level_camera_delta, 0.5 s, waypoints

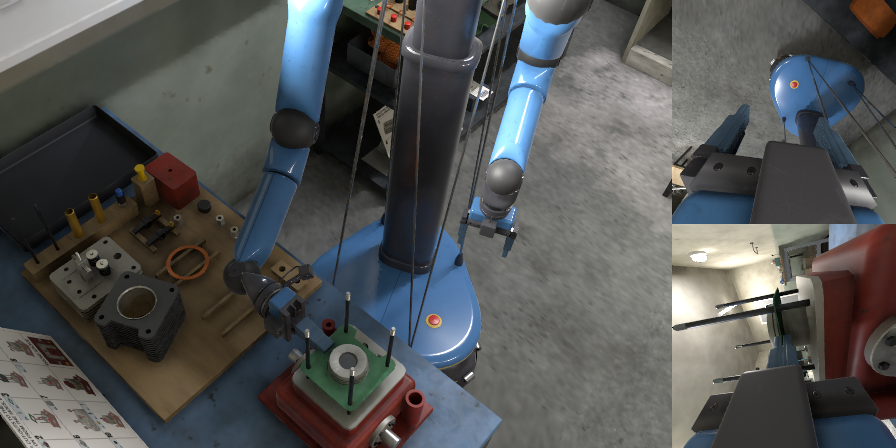R 2 1116 614, 73 0 -68, 0 100 0, 0. L 365 1259 964, 0 100 0, -94 0 35, 94. Base. Camera 2040, 2 78 63, 100 -2 0

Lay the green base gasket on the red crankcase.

R500517499508500508499 L500501499500500500500 B500500500
